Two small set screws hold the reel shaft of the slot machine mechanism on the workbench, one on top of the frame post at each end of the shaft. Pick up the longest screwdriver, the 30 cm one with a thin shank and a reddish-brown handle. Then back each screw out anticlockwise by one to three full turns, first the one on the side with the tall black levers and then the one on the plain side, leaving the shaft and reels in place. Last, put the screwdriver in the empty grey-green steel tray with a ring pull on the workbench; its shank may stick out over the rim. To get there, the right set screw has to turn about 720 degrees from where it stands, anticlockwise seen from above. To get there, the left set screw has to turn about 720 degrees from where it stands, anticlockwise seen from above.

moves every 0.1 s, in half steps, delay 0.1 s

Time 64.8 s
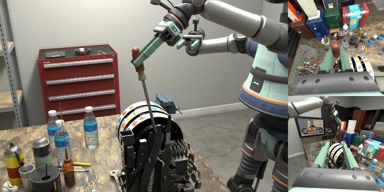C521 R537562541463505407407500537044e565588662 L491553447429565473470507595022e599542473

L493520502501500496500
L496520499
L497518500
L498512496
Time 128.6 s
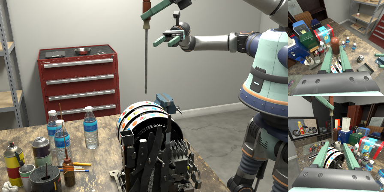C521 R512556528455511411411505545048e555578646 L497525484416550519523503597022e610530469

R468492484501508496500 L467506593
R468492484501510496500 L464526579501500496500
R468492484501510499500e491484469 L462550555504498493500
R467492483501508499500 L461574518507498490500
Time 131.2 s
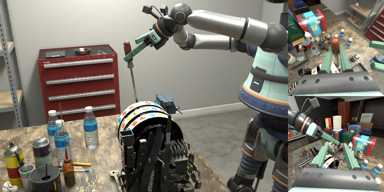C521 R496552520443515419419509558048e551572630 L482561500424561523523491597022e595543479

L497502500499494499500
L500500500499492499500
L503500500500504500500
L504498501503516500500
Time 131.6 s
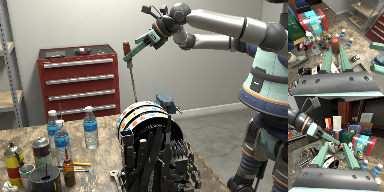C521 R496552520443515419419509558048e551572630 L481561500424562520519492598022e595542480

L503500497501502499500
L503500497499486499500
L504500501497496500500
L504500501500512500500
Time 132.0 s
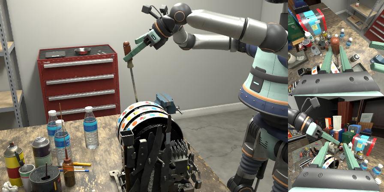C521 R496552520443515419419509558048e551572630 L482561500424561521520491598022e596542479

L501502499501508499500
L500506500501498499500
R501500501 L500508503499496499500
L500510503
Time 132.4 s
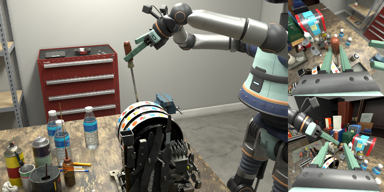C521 R496552520443515419419509558048e551572630 L482560499425561524523491597022e596543479

hold
hold
hold
hold
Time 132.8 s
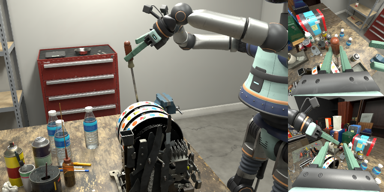C521 R496552520443515419419509558048e551572630 L482560500424561523523492597022e596543478

L497506500
L496502502
L494502503
L494502503
L493504502
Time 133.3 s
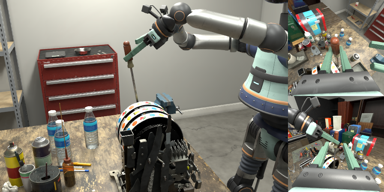C521 R496552520443515419419509558048e551572630 L482560500425562523523492597022e595543480

L493506502
L493506502
L493506502
L493506502
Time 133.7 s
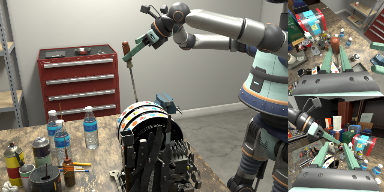C521 R496552520443515419419509558048e551572630 L481561500425562523523492597022e594544482

L496506502
hold
hold
L497504500
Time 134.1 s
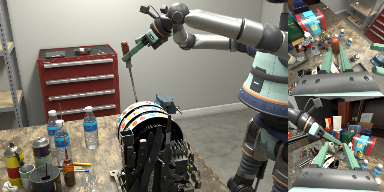C521 R496552520443515419419509558048e551572630 L480561500425562523523492597022e593544483

L496502502
L493502502
L493504502
L493504502
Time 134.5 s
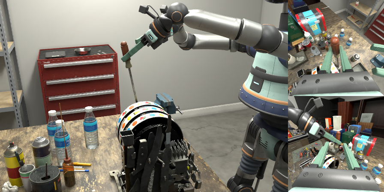C521 R496552520443515419419509558048e551572630 L480561500425562523523491597022e593544484

L494506503
L497508503
L500510503
L501512501
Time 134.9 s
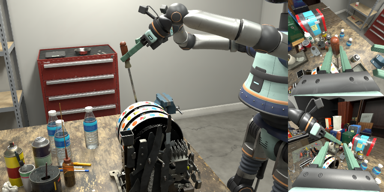C521 R496552520443515419419509558048e551572630 L479561501425562523523492597022e592545484

L500512500
hold
hold
L499506504500500500500
L497500506500498503500
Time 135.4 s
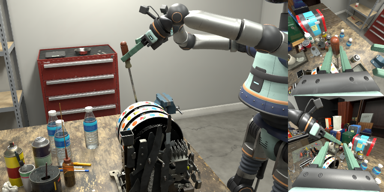C521 R496552520443515419419509558048e551572630 L480561500424561523523492597022e593545483

L499502504502498510500
R499500499500502500500 L501502501505498521500
R495502487499508501500 L503500497508498529500
R491502478497514503500 L503498500509498534500e537492447
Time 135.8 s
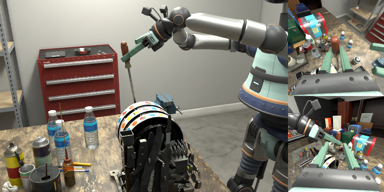C521 R495552520443515419420509559048e551572630 L479561501420555522522493597022e596544477

R484504468499522504500 L501498501508498535500
R481502465497526506500 L503498500509498534500
R482504467496522504500 L504496498508500527500e518486487
R481504471497516503500 L504498504505502518500e508500488
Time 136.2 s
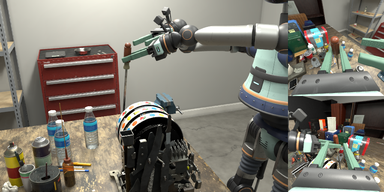C521 R492552514431512428429508570048e550574620 L480561501408531523522493597022e603541468

R479504475499514501500 L503500508503502514500e501526479
R479504475499512501500 L500498508506500517500e496554469
R472504471 L499492501506498522500
R469504471 L500490500505498521500
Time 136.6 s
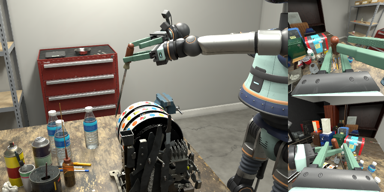C521 R488553508424510436437508577048e551575609 L480561502405519524523492597022e604546463

R478502482 L500492494503498514500
hold
hold
hold
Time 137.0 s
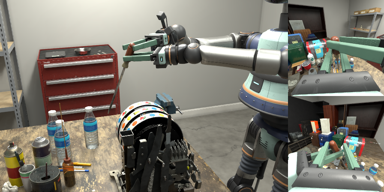C521 R483554504423510436437508577048e552574604 L480560501403508524523492597022e603559459

hold
Le499510499
L500498500e497524497
L500498500499500501500e498534496
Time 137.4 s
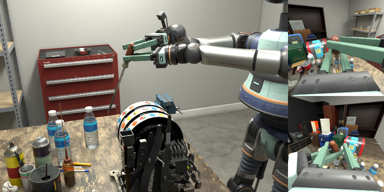C521 R484554504423509436437508577048e552574605 L480560502403509524523492597022e603559459

Le497536497
L500498500e494536500
R510500510 L500496500500500497500e494516503
R530498526e494506536 L499498499498500487500
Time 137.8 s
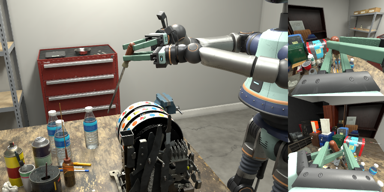C521 R484553504423509436437508577048e552574605 L480560502403509524523493597022e602566459

R548494540e491502547 L497496497495502479500
R555492547 L496492496492502471500
R543494536 L497492494492500465500
R520498516 L497494494490502463500
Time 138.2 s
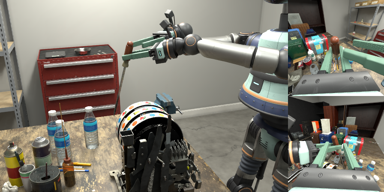C521 R492552511423509437437508577048e550575614 L479559501406523524523492597022e601557462

R506502503 L496498496492504462500
L497504497492502465500
L499504499493502469500
L500502497494502478500
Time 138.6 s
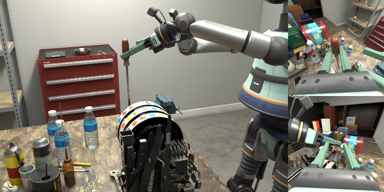C521 R495552513423509437437508577048e550576616 L479559500416549524523492597022e596551473

L500502497497500486500
L500502497
hold
hold
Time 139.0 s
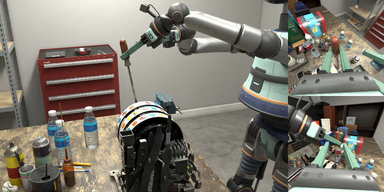C521 R495552513423509436437508577048e550576616 L479560500423560523523491597022e592548482

hold
hold
L496502502
L493504502
L496506502
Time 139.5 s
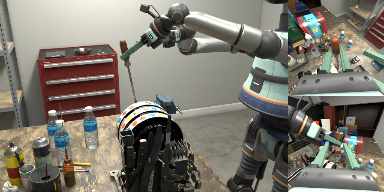C521 R495552513423509436437508577048e550576616 L479560500423559523522491597022e592549482

L501508501
L504510498
L504510501
hold
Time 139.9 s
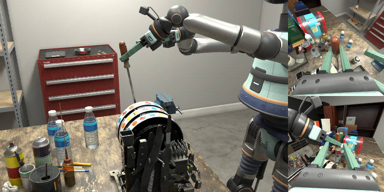C521 R495552513423509436437508577048e550576616 L479562500423559523522491597022e592549481

L501506501
hold
hold
L497500500
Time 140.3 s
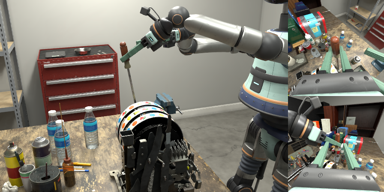C521 R495552513423509436437508577048e550576616 L479562500422559523522492597022e592550480

L497494500
L500492500
L504494498
L506500500
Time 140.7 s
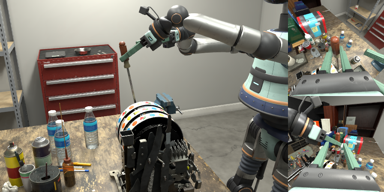C521 R495552513423509436437508577048e550576616 L479561500423559523522491597022e592549482

L503504500
L500506500
hold
L500506500
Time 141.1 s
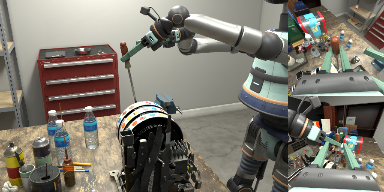C521 R495552513423509436437508577048e550576616 L479561500423559523522491597022e592549480

L501508501
hold
hold
hold
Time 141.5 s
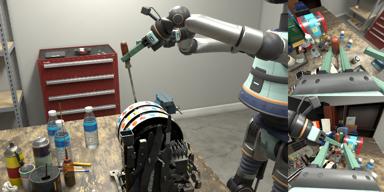C521 R495552513423509436437508577048e550576616 L480561500422559523522492597022e593549479

L496502499
R500500500 L493496499
hold
L501496501
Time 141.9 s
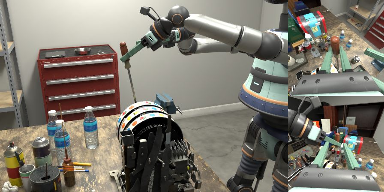C521 R495552513423509436437508577048e550576616 L479561500423559523522491597022e592549481

L503500500
L501502499
L500504500
L499504501
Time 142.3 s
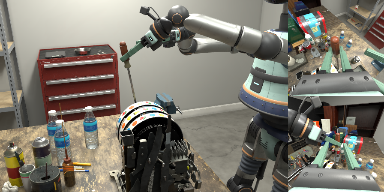C521 R495552513423509436437508577048e550576616 L479561500423559523522491597022e592549481

L499506501
L500508503
hold
L500510500
